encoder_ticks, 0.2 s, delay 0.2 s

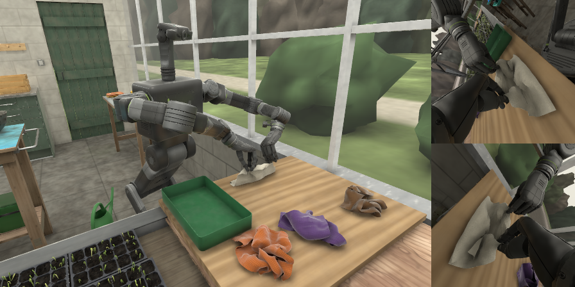R joints 96 3 -115 113 -145 57 -119, 365 128 860, 33 -10 -94, 38 92 3, 0, tips 14 41 125, 20 52 126, 4 51 126, -12 47 122, -28 49 110. L joints 29 66 -32 111 101 -65 -84, 399 259 861, 33 -9 -94, 21 98 -2, 0, tips 17 -51 123, 15 -63 127, 5 -39 121, -13 -47 121, -28 -49 109. Torso joints 281. Base. Camera 983 -700 1379, -66 66 -36, 72 69 -4
3142,2078,742,3332,394,2700,694,0,14,41,125,20,52,126,4,51,126,-12,47,122,-28,49,110,2373,2800,1679,3307,3197,1310,1097,0,17,-51,123,15,-63,127,5,-39,121,-13,-47,121,-28,-49,109,281,0,0,2048

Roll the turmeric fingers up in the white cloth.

3129,2040,731,3357,343,2780,731,0,19,74,107,19,30,116,5,41,121,-12,47,122,-28,49,110,2279,2866,1716,3355,3227,1408,1035,0,19,-79,107,20,-36,117,5,-38,120,-13,-47,121,-28,-48,109,281,0,0,2048
